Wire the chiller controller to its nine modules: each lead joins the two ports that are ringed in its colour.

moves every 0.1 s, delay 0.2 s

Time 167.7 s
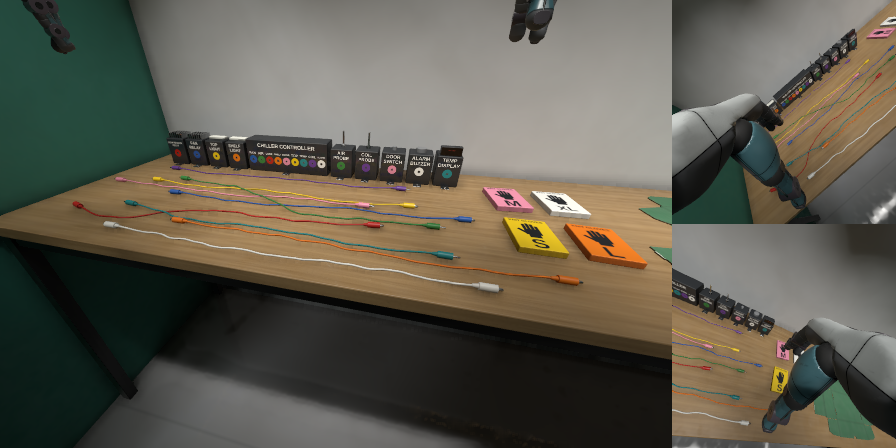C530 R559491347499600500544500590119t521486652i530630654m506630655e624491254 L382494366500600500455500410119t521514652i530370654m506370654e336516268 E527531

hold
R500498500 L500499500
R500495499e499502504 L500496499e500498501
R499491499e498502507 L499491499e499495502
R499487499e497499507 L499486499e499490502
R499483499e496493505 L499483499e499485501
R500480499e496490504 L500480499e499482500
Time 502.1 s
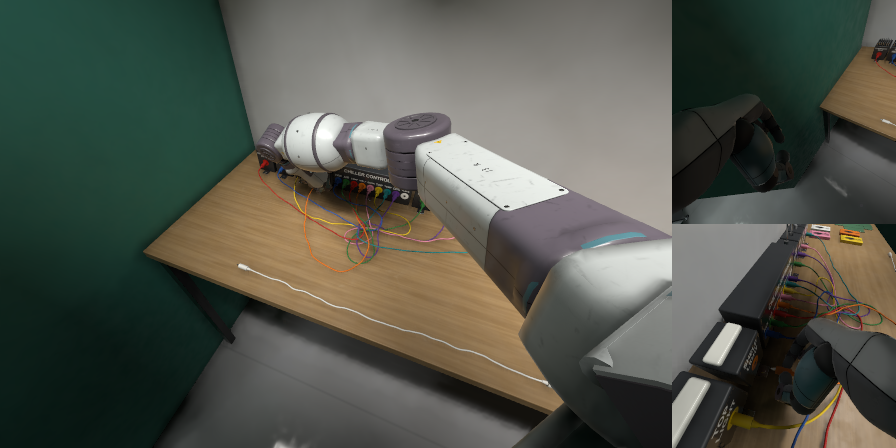C547 R485658442496589545588524459000t524544632i527571636m509556579e540570357 L362557277521598495561483423006t524460633i526423635m509446593e351539151 E473547

R505499511
R503500509
R503500507
R502500505
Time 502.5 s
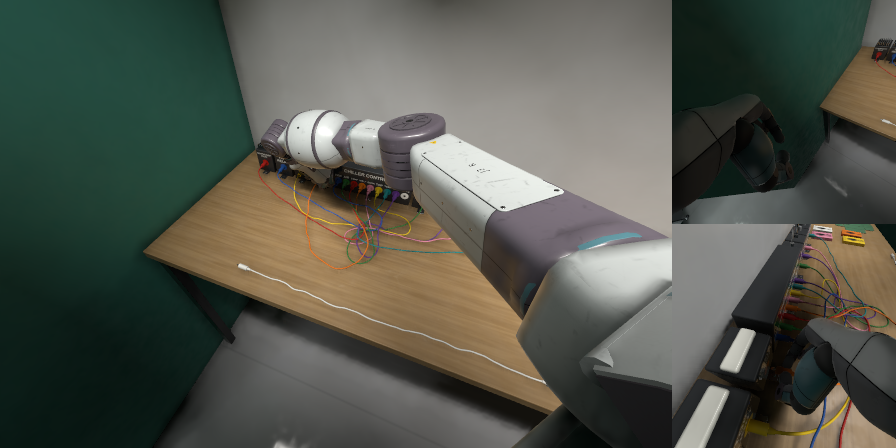C547 R487657447496590544588524459000t524544632i527571636m509556579e538570357 L362557277521598495561483423006t524460633i526423635m509446593e351539151 E473547

hold
hold
R501500501t502506498i501494497
Rt502507498i501493496
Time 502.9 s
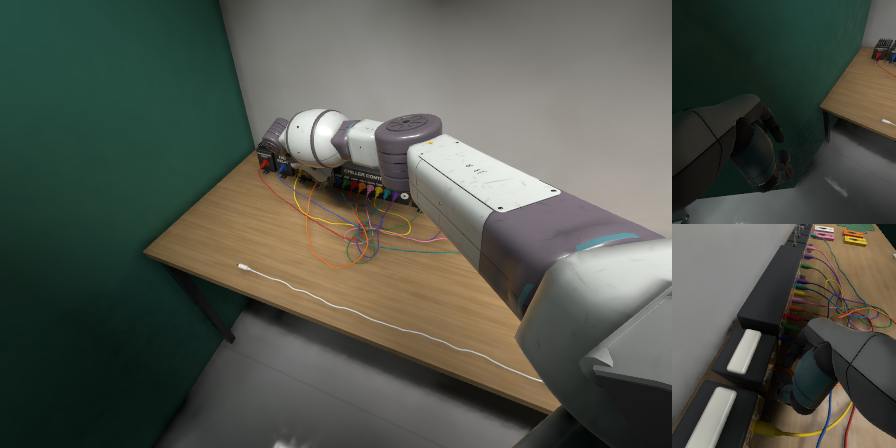C547 R487657448496589545588525459000t524544632i527571636m509556579e537570357 L362557277521598495561483423006t524460633i526423635m509446593e351539151 E473547

Rt503510496i502490494m500500501
R501500502t503517492i503483490m500500502
Rt505525485i506476484
R502500504t505525485i504475483m499500500
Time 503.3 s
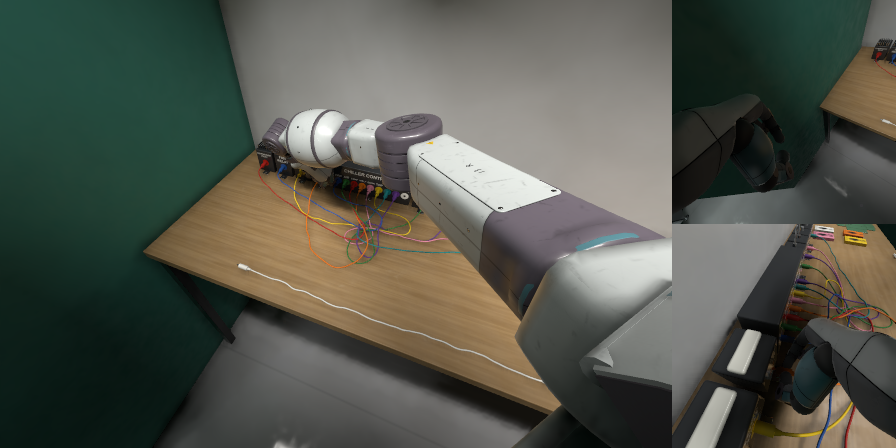C547 R488657448496589545588524459000t525545633i530571635m509556580e537570357 L362557277521598495561483423006t524460633i526423635m509446593e351539151 E473547

R502500505t505526485i502474482m500500499
R502501504500500499500
hold
Rm500500499
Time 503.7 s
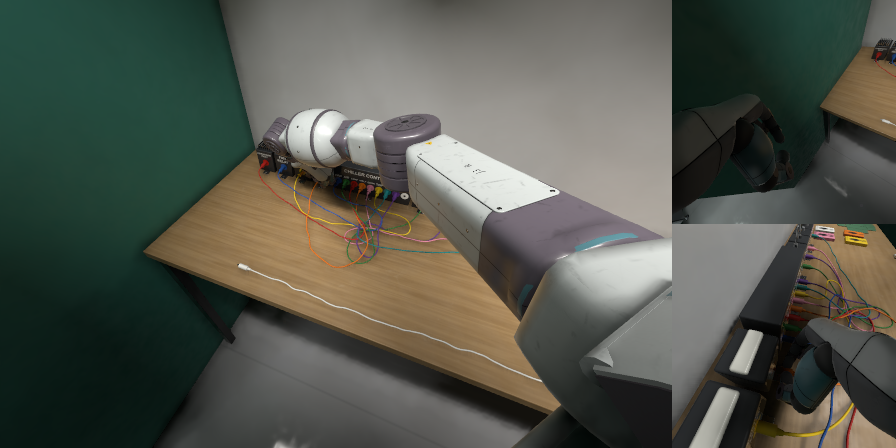C547 R488657449496589545588524459000t524545633i527571636m509556579e536570357 L362557277521598495561483423006t524460633i526423635m509446593e351539151 E473547

hold
hold
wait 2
R503500505
R504500507
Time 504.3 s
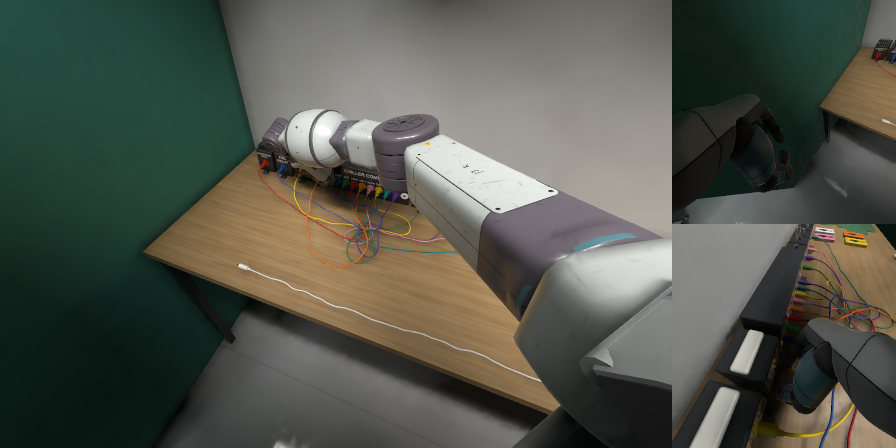C547 R488657449497589545588524459000t523545633i527571636m509556579e536570357 L362557277521598495561483423006t524460633i526423635m509446593e351539151 E473547

R504500509
R504500511
R504500510
R505500508
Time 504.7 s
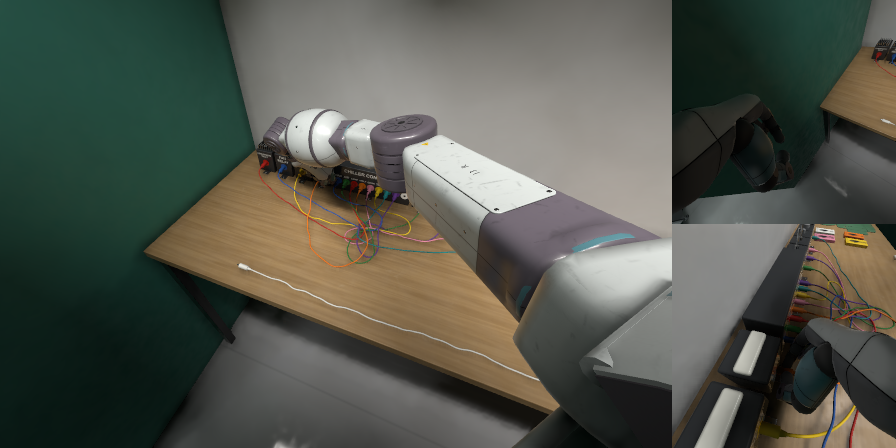C547 R488657451497589545588524459000t523546633i527572636m509556579e534571356 L362557277521598495561483423006t524460633i526423635m509446593e351539152 E473547

hold
R504500508t506525484i506474482
hold
hold
hold
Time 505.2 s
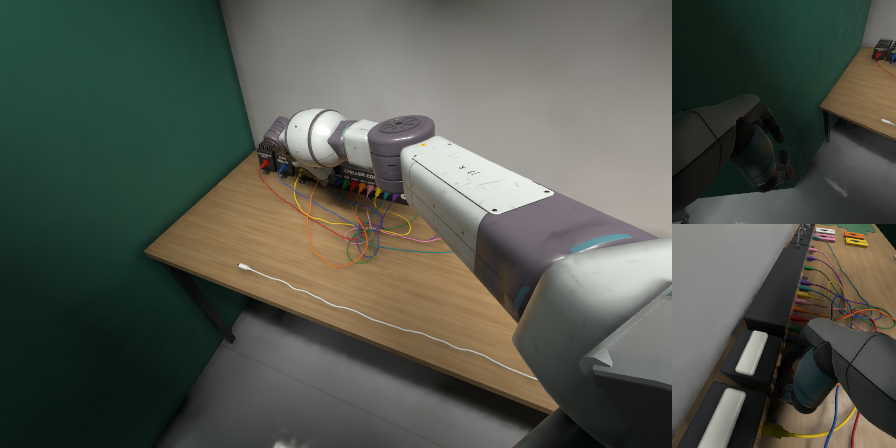C547 R488657451497589545588524459000t522546632i527572636m509556579e534571356 L362557277521598495561483423006t524460633i526423635m509446593e351539152 E473547

R503500504t504519489i504479487
R501500500t501507497i501492497
R501500499t500499500i499500500
R501499500i499501500
R501496498t500499499
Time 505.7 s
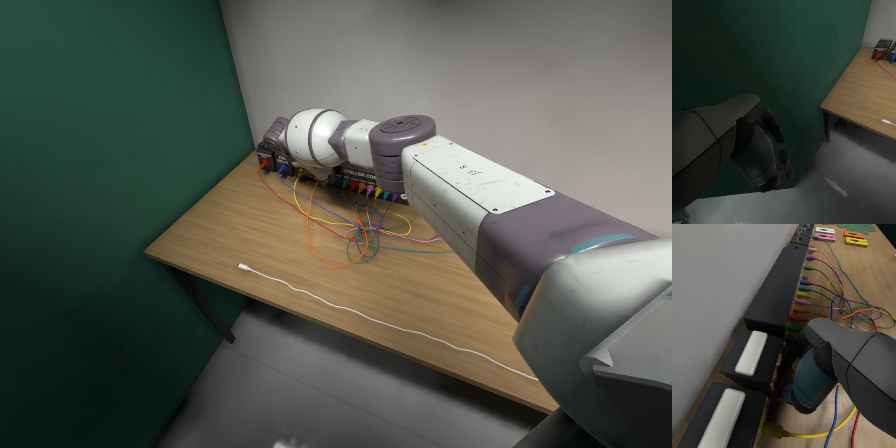C547 R488657450497589545588524459000t522545633i527572636m509556579e535570356 L362557277522598495561483423006t524460633i526423635m509446593e351539151 E473547

R500491495i500501499
R499482490t500498499i500503499
R496473483t501496500i500505499m500499504
R489467473500499500500t501496501m500500507
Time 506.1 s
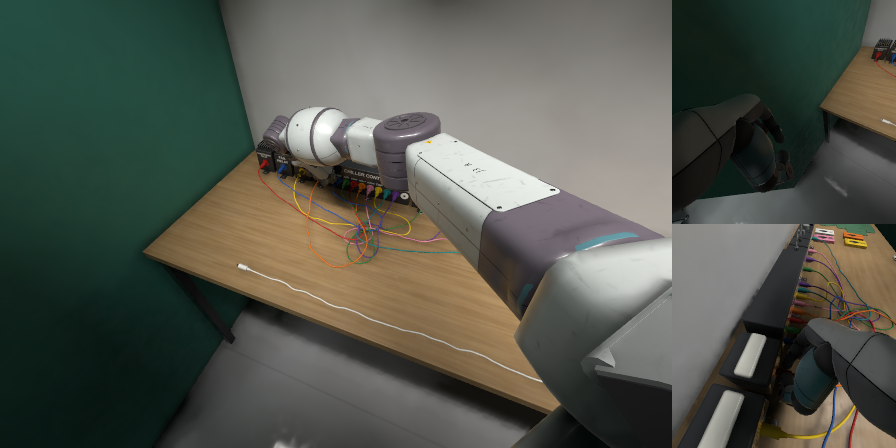C547 R488655449497589545588524459000t522544632i527573636m509556579e539568357 L362558277522598495561483423006t524460633i526423635m509446593e351539151 E473547

R483465464500496500500t502498501m500501509
R479472458500490499500t501499501m500500508
R479482456501484498500m500499506
R480493457501481497500m500499505
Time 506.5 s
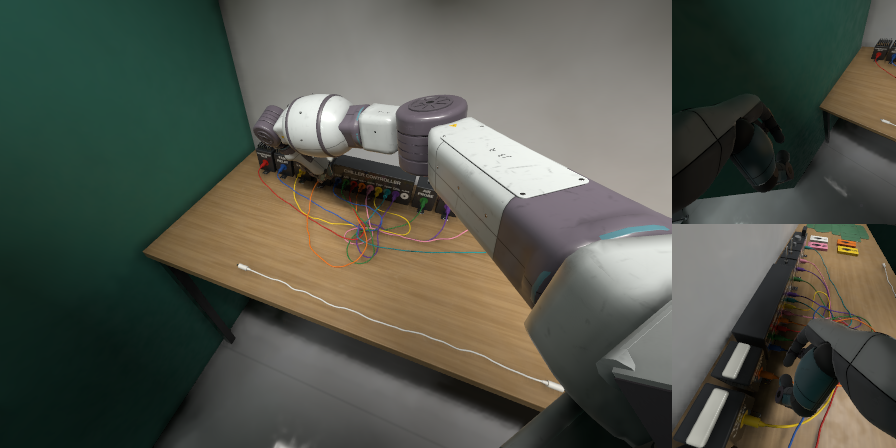C547 R483642437495589546590524462006t523540633i527578635m509556586e549560360 L362557277522598495561483423006t524460633i526423635m509446593e351539151 E473547

R482498460501480497500i500499500
R483499462500479497500
R484500463501479497500
R484500463501480497500e506491501
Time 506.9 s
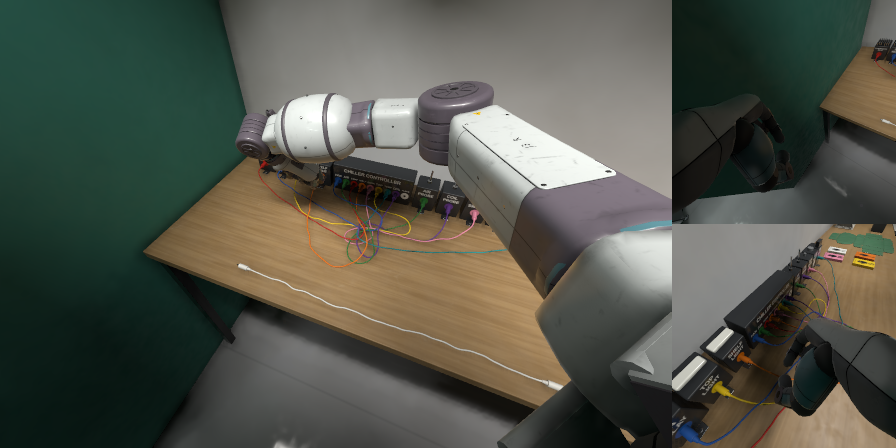C547 R475638418486588545598520492006t524540633i527577635m509555592e556557361 L362557277522598495561483423006t524460633i526423635m509446593e351539151 E473547

R484501463501480497500
R484499464501480497500
R484500464501480497500
R484500464501480497500
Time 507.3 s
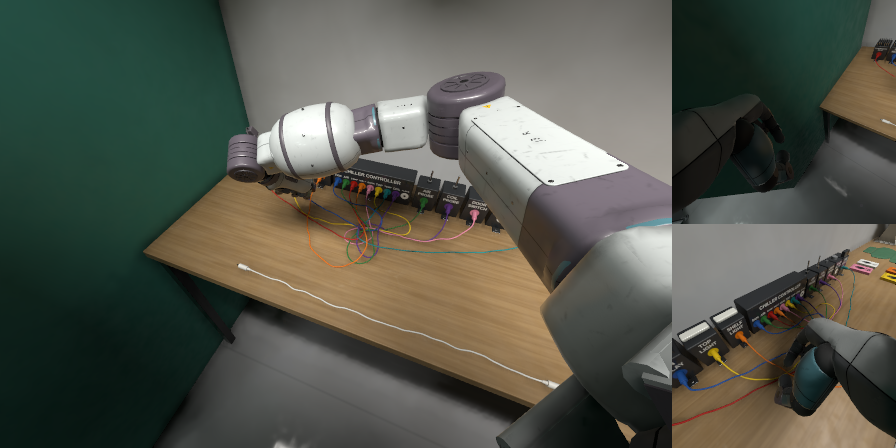C547 R469638405478588542597516517006t524540633i527577635m509555592e558554361 L362557277522598495561483423006t524460633i526423635m509446593e351539151 E473547

R484500464502480497500
R484500464502480497500
R484500464501480497500
R484500464501480497500
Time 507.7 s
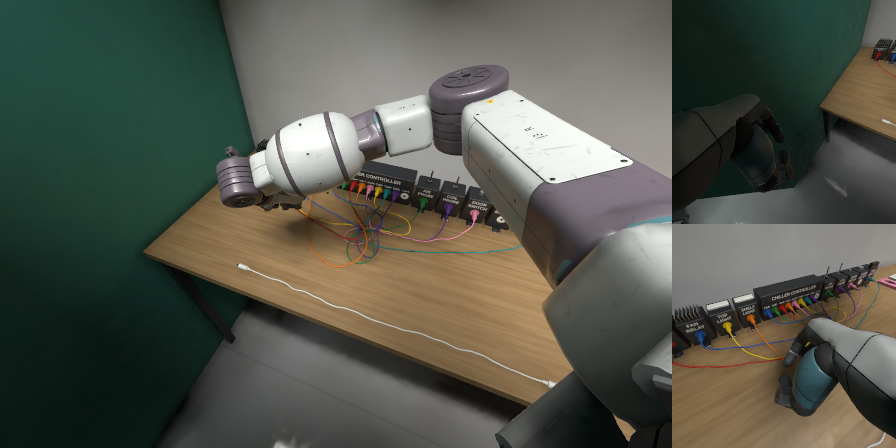C547 R461638388470588536587510548006t524540633i527577635m509555592e558552361 L362557277522598495561483423006t524460633i526423635m509446593e351539151 E473547

R484500464501480497500
R484500464502480497500
R484500465502480497500
R483502465501479498500e491492500
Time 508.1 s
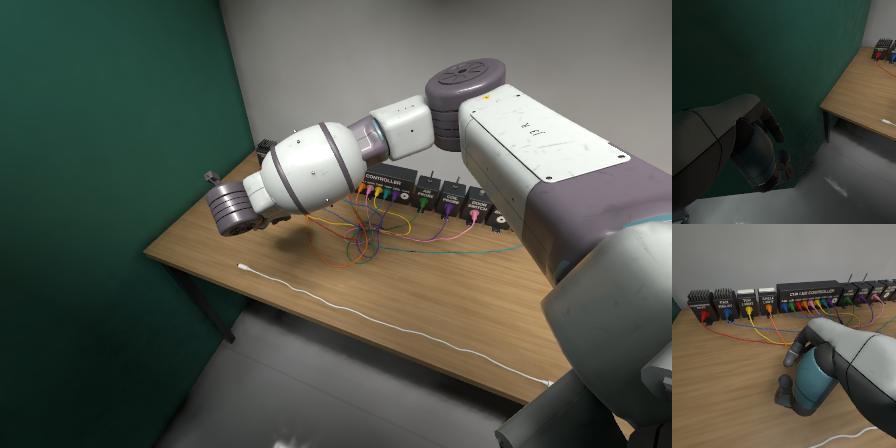C547 R455639375466589529573506568006t524540633i527577635m509555592e556550361 L362557277522598495561483423006t524460633i526423635m509446593e351539151 E473547

R483506465501480498500
R483516468501481498500
R483527473501484497500
R486536485501490498500
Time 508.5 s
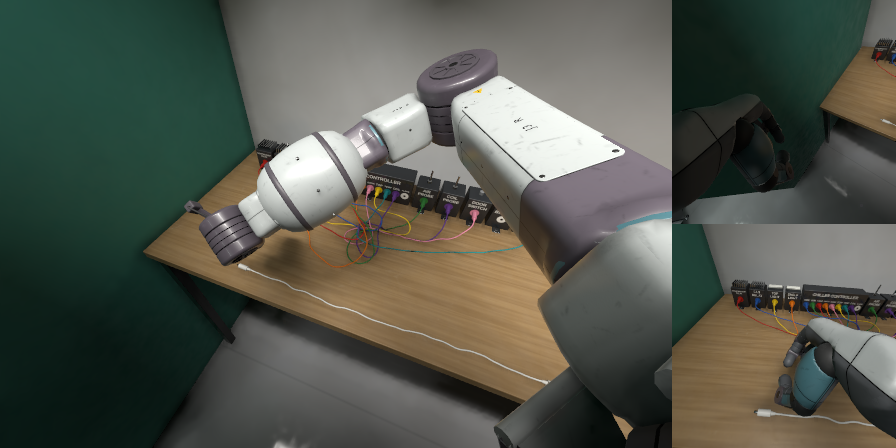C547 R448640360462590521551501586006t524540633i527577635m509555592e551549361 L362557277521598495561483423006t524460633i526423635m509446593e351539151 E473547

R490539496500496500500
R494535502
R496525502
R498513500
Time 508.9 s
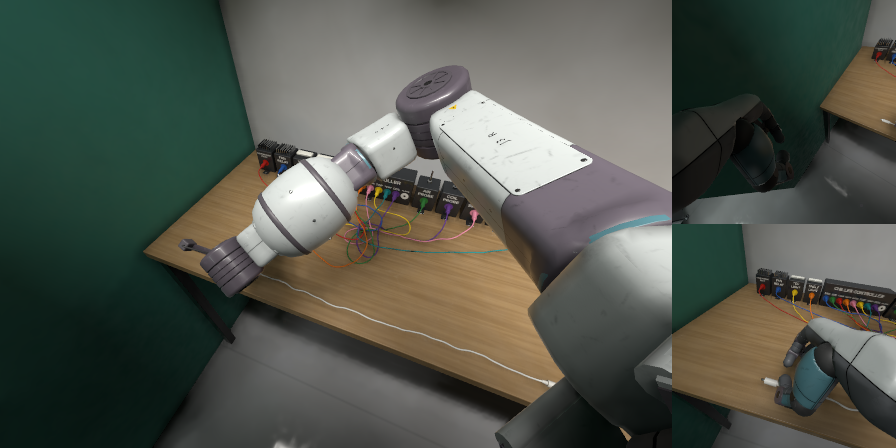C547 R443655355462591517540500592006t524540633i527577635m509555592e545558360 L362558277521598495561483423006t524460633i526423635m509446593e351539151 E473547

R500504500
hold
hold
R495506504500499500500
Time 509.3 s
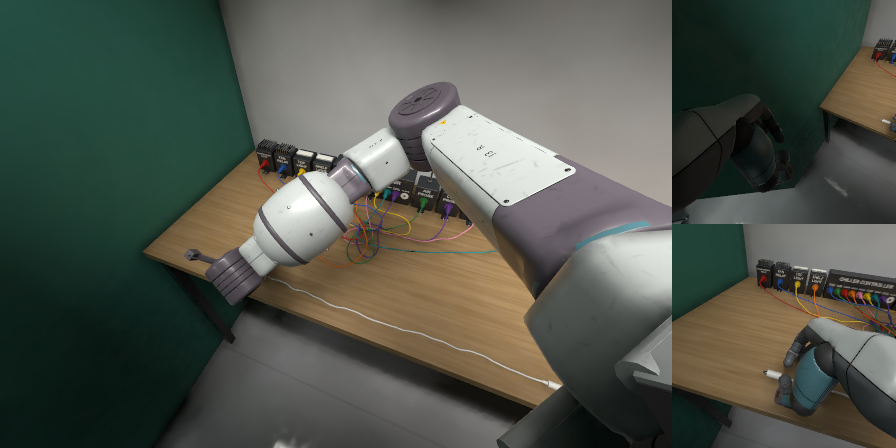C547 R442660355461591517540500592006t524540633i527577635m509555592e544560360 L362557277521598495561483423006t524460633i526423635m509446593e351539151 E473547

R490512508500498500500
R490515508
R494514505
R497512502e494504498
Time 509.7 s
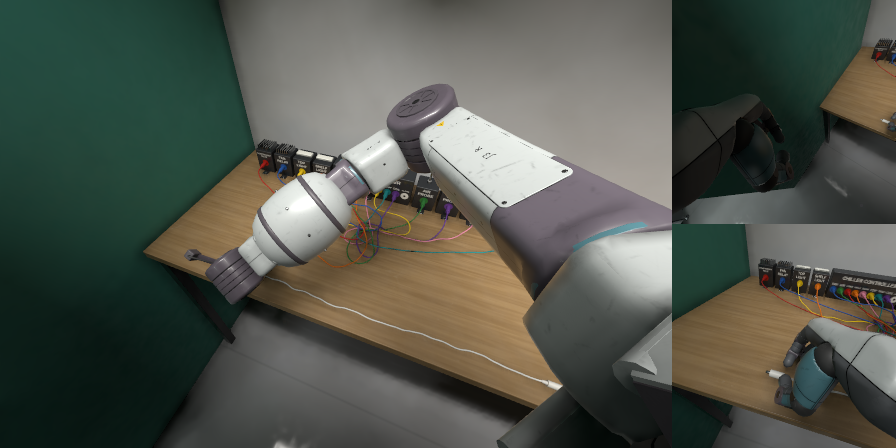C547 R440663357461591516539500592006t524540633i527577635m509555592e542562359 L362557277521598495561483423006t524460633i526423635m509446593e351539151 E473547

R500510500
R500505500
hold
hold
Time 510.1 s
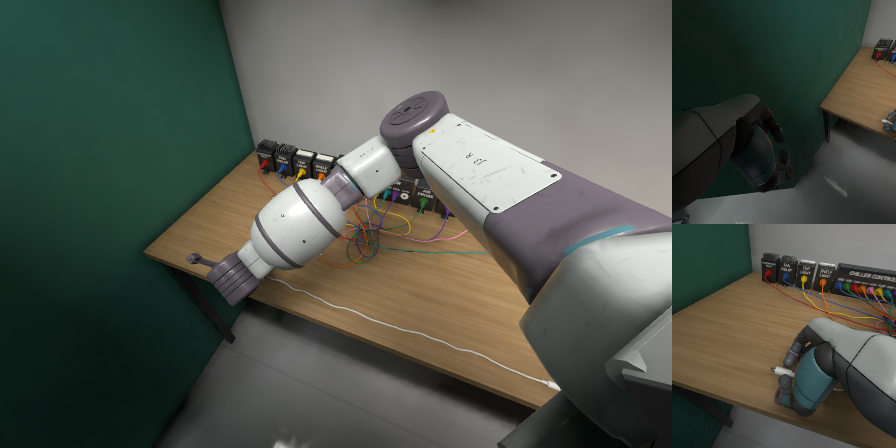C547 R439668358461591516539500592005t524540633i527577635m509555592e541564359 L362558277521598495561483423006t524460633i526423635m509446593e351539151 E473547

hold
Rt500502500i500497500
Rt500504500i500496500
Ri500495500
Ri500496501
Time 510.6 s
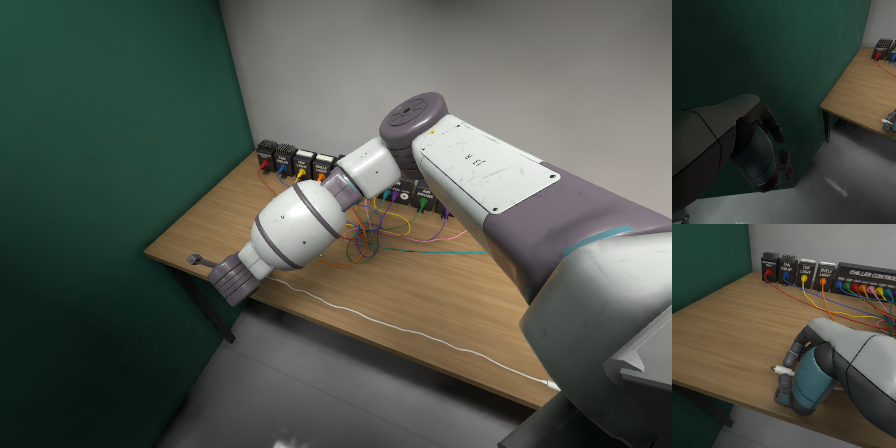C547 R439668358461591516539500592003t525542633i527575635m509555592e541564359 L362558277521598495561483423006t524460633i526423635m509446593e351539151 E473547

Rt499500500i500499500
Rt500504498i501496497m500500497
Rt501508496i502492495m500499496
Rt501509496i502491495
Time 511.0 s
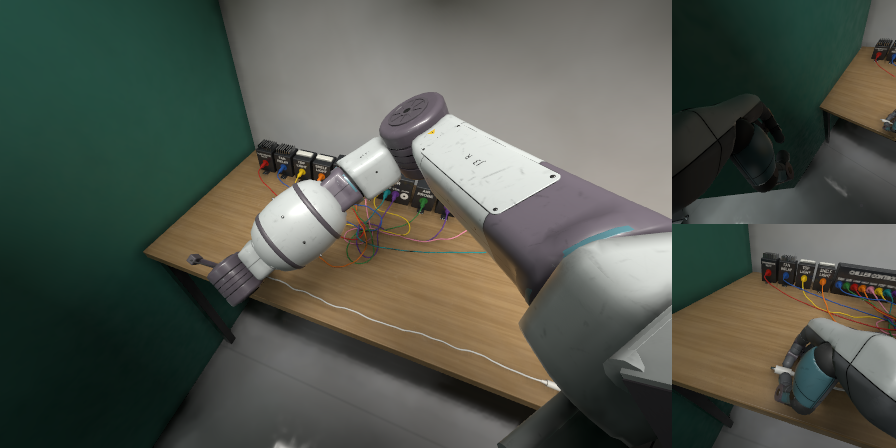C547 R439668358461591516539500592000t525543633i527573635m509555592e541564359 L362558277521598495561483423006t524460633i526423635m509446593e350539151 E473547

Rt501510496i502491496m500500496
Ri501491496m500500496
Rm500500496
Rm500500496
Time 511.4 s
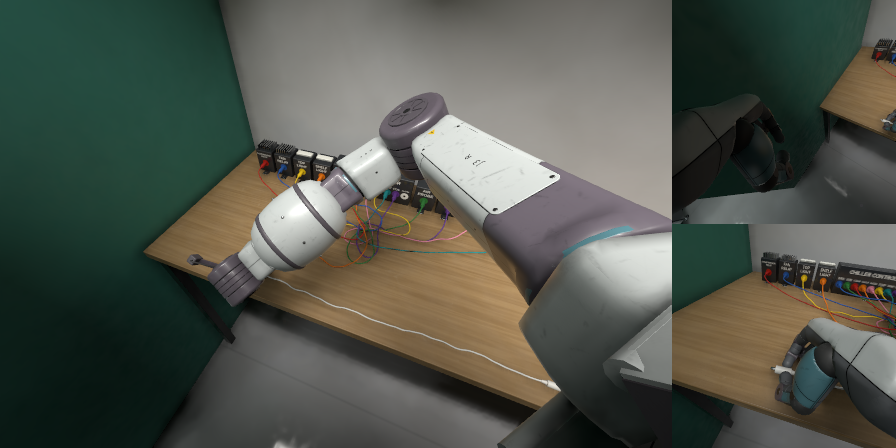C547 R439668358461591516539500592000t525544632i528571634m509554587e541564359 L362558277521598495561483423006t524460633i526423635m509446593e351539151 E473547

Rm500500496
hold
R500499500m500500497
R500494500
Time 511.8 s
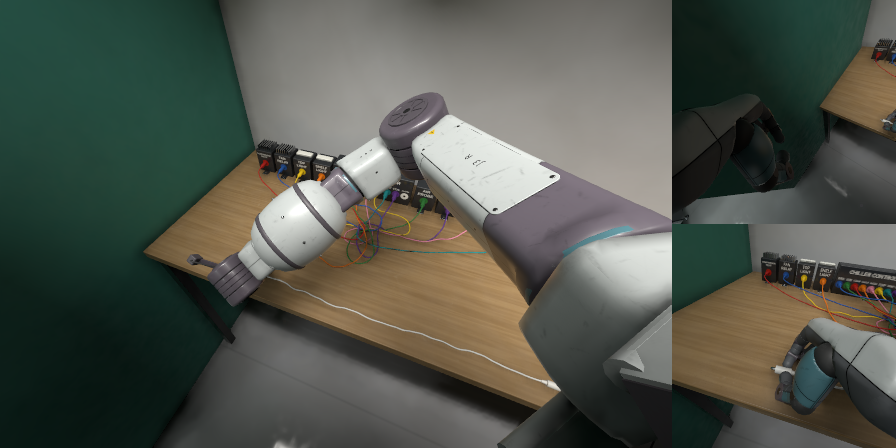C547 R439668358461591516539500592000t525544632i527571634m509554582e541564359 L362558277521598495561483423006t524460633i526423635m509446593e351539151 E473547

R500487501t501508497i501492497m500501498
R500480501t501504498i501495498m500501498
R500475500t501503499i501496499m500502498
R500471499i501496498m500501499
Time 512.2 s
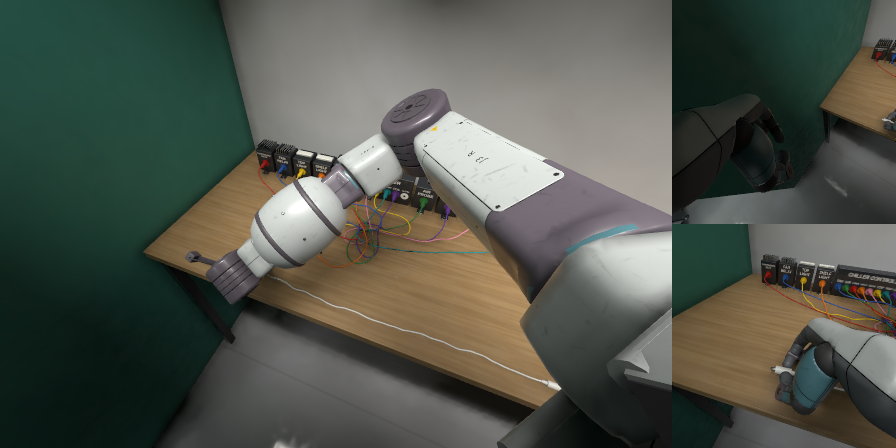C547 R439663358461591516539500592000t524544632i527572635m509555579e542561359 L362558277521598495561483423006t524460633i526423635m509446593e351539151 E473547

R500477500
R500488500
R500498500
hold
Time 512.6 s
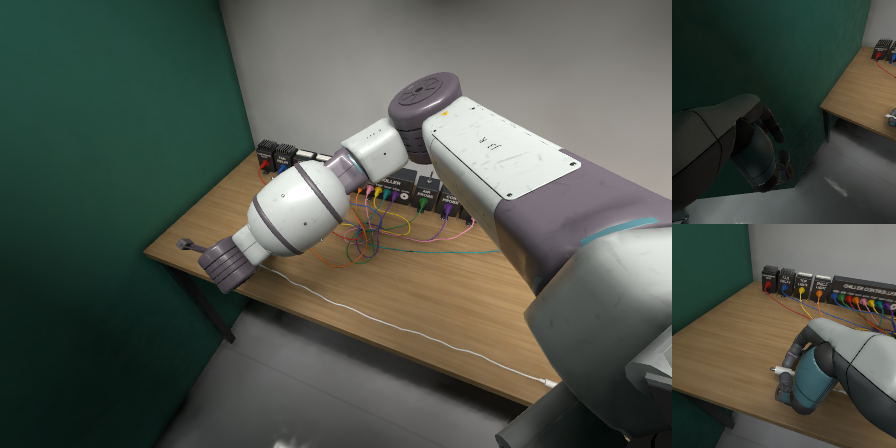C547 R439654358461591516539500592000t525543633i527572635m509556578e544556360 L362558277521598495561483423006t524460633i526423635m509446593e351539151 E473547

hold
hold
hold
R507492503500503500500
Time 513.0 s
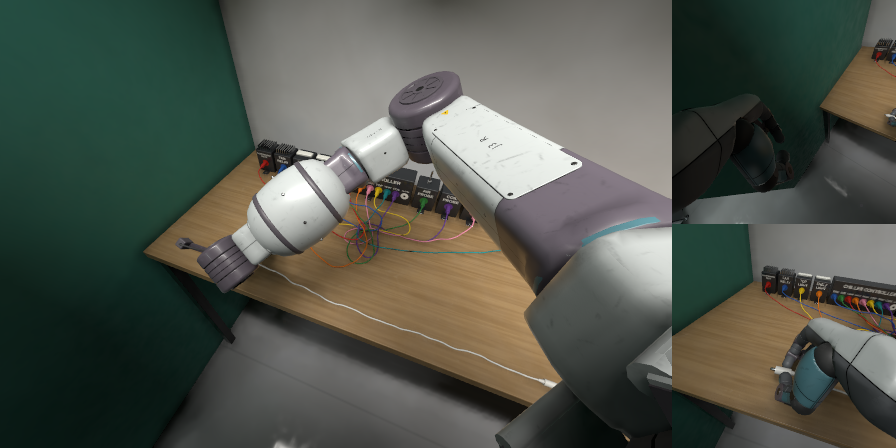C547 R439654358461591516539500592000t525543633i527572635m509556578e544556360 L362558277521598495561483423006t524460633i526423635m509446593e351539151 E473547

R516483506499506501500
R527471510499511502500
R535464512498514503500e532481503
R538460513498515503500t501505498e535479502
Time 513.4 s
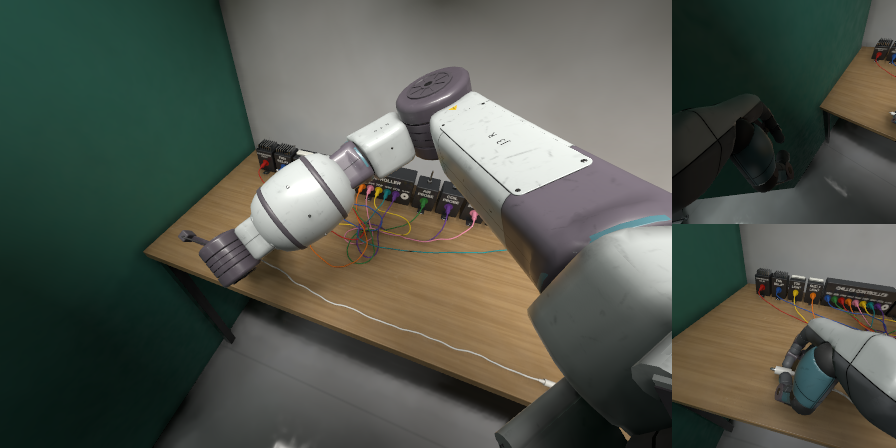C547 R445648360461590519546501589000t525543633i527572635m509556578e550553361 L362558277522598495561483423006t524460633i526423635m509446593e351539151 E473547

R538460514498515503500t501506498i501495497e536480501
R538460514498516503500t501507497i501493496e535481499
R538460514498516503500t501508497
R538460514498516502500t501509496i501492495
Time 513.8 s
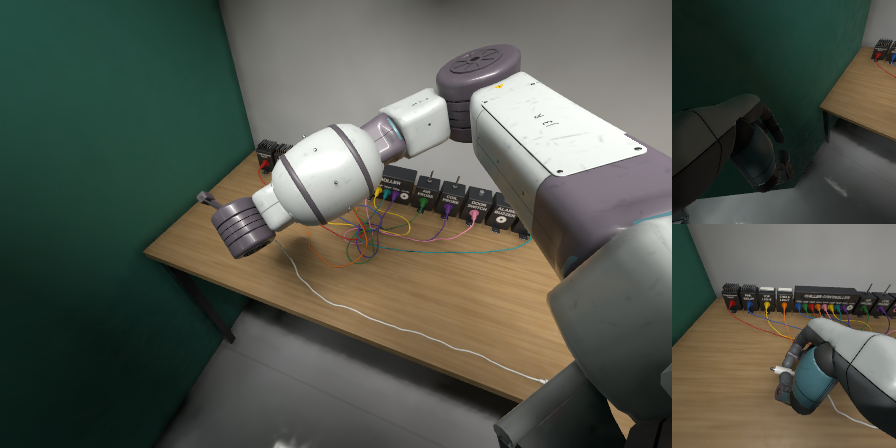C547 R462629366461588526566507575000t525544632i527571635m509556578e565545361 L362558277522598495561483423006t524460633i526423635m509446593e351539151 E473547

R540463514498516502500i502491495
R542465516498517503500
R544469517499518503500t502510496i502490495
R548476518499519503500e539490490
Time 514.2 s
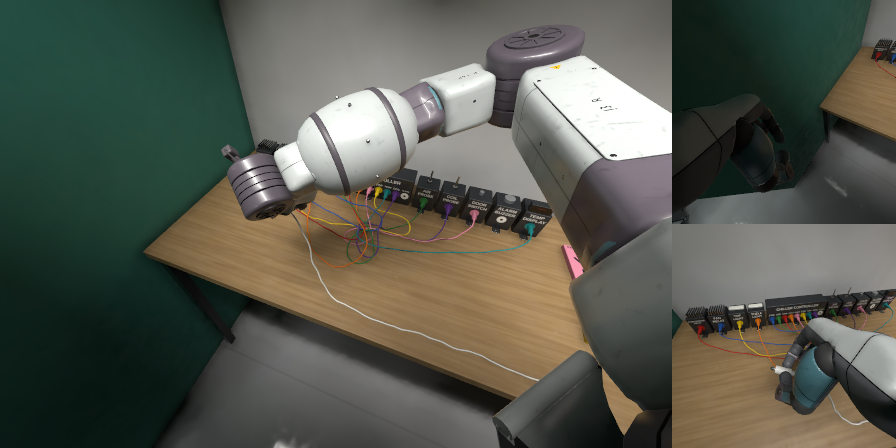C547 R477616372463588532579512560000t525544632i527571635m509556578e580539359 L362558277522598495561483423006t524460633i526423635m509446593e351539151 E473547

R550482519499519503500e540493488
R552492520499519503500e541499487
R552502519500518503500e539504486
R552512518500517503500t501508496i501492496e537509485
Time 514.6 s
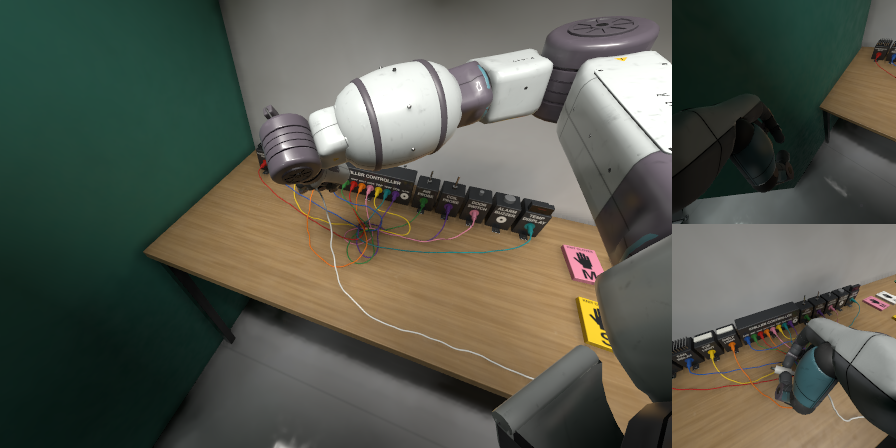C547 R497608380468586539591517537000t525544633i527571635m509556578e597536354 L362558277522598495561483423006t524460633i526423635m509446593e351539151 E473547

R550517518501516503500t501507497i501493497e536510484
R548527516501515502500t501506497i501494497e530513486
R544532515501514502500t501504498i501496498
R541535514501513502500i501495498
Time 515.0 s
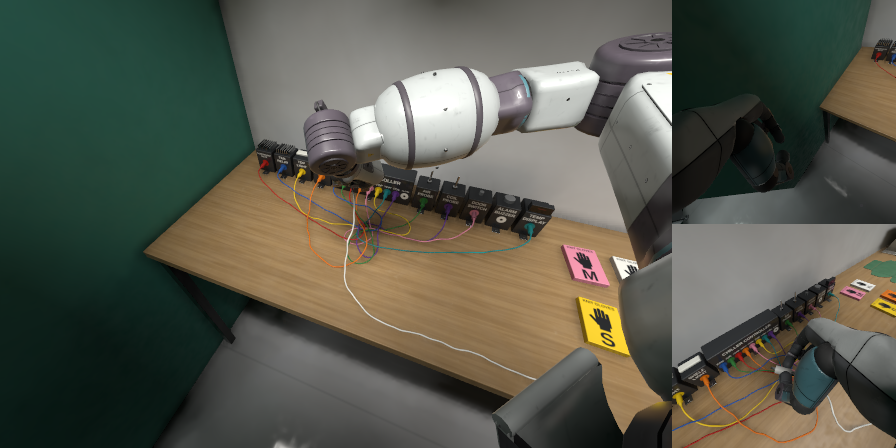C547 R518615387474585547597521516000t525544633i527572635m509556578e612540348 L362558277521598495561483423006t524460633i526423635m509446593e350539151 E473547

R540536514501512502500t501504499
R540537514501512502500t501506498i501494497
R541538514501512502500t501507498i501493497e518511488
R539538514501512502500t501508497i501492496e514509490
